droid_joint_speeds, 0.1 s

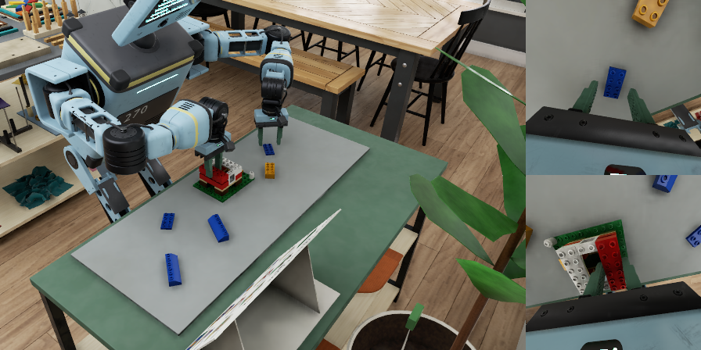R joints 122 17 -95 112 90 -85 -83, 403 -15 85, 0 -1 -100, -4 -100 1, 30. L joints 117 64 -97 126 83 -83 19, 408 282 48, 0 0 -100, -70 -72 0, 54. Torso joints 363. Base. Camera 1175 -880 938, -45 66 -60, 81 59 4

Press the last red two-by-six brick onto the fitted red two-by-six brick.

[-0.08, 0.00, -0.06, -0.01, -0.10, 0.05, 0.00, 1.00, 0.00, 0.00, 0.00, -0.01, 0.00, 0.00, -0.01, 0.51, 0.000, 0.000, 0.000, 0.00]
